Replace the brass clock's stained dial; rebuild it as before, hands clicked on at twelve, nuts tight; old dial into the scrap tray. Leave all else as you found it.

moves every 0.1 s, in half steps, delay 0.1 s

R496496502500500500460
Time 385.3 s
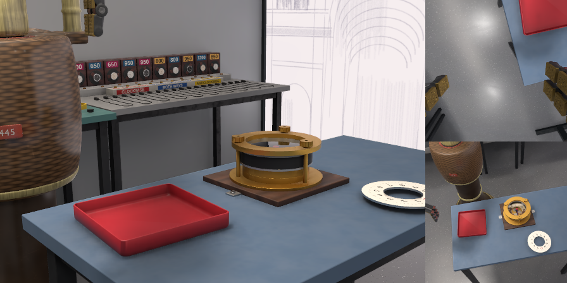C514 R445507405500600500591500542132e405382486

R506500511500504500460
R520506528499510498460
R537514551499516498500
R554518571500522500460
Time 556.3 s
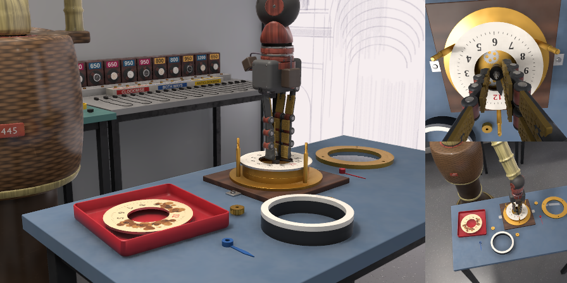C514 R528567508500600500577500563019e463415527

R496494500500500500509
hold
R496496502
R498496501
hold
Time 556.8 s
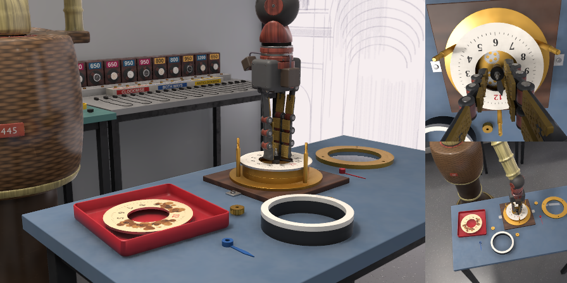C514 R528567508500600500577500563028e463415526

hold
hold
hold
R496486502
R496472502500500500503
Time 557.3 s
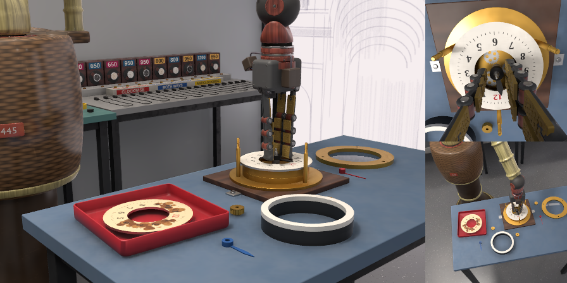C514 R528567508500600500577500563028e463415526

R497444499
R494424494
R484426466
R471444434500500500503
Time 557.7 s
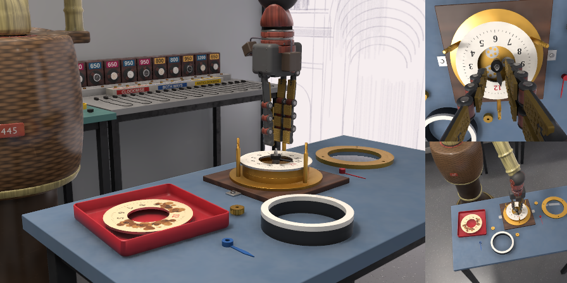C514 R528557507500600500577500563028e460408527

R463468406
R463486393
R460500392
R461504394
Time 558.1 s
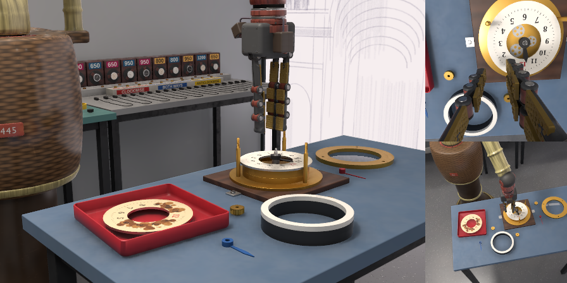C514 R522549489501600500577499563031e453404518

R461512398498498501500
R461520398
R461532398
R464536399
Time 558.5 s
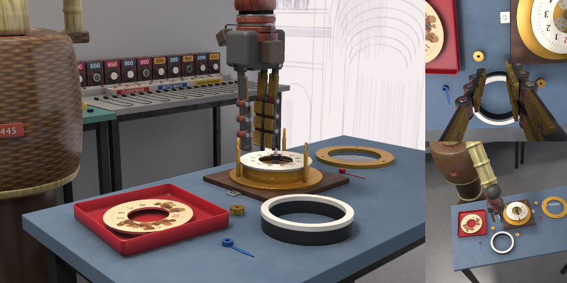C514 R515552470500600501577499564031e450408505

R462538400
R463538402
R463540406
R466544416497498499500
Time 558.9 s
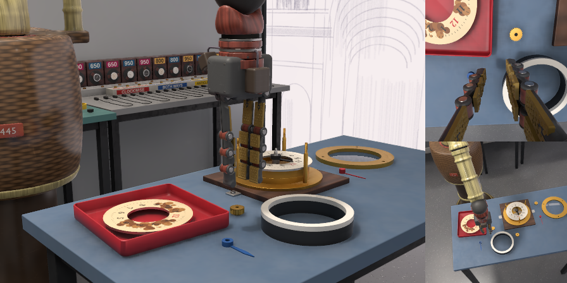C514 R506562445500600501577500564031e448417492

R477546444
R488542474
R497524495
hold
